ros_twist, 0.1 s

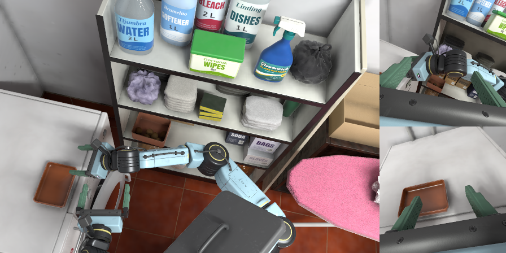R 586 185 504, 61 62 -49, 71 -70 0, 80. L 400 160 655, 80 -57 -21, -56 -82 10, 110. Camera 81 207 1694, 31 -32 -90, -56 -83 10

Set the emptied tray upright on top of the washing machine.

right_twist: {linear: {x: 0.000, y: 0.001, z: 0.000}, angular: {x: 0.00, y: 0.00, z: 0.00}}
right_gripper: {position: 0.080}
left_twist: {linear: {x: 0.000, y: 0.000, z: 0.000}, angular: {x: 0.00, y: 0.00, z: 0.00}}
left_gripper: {position: 0.110}
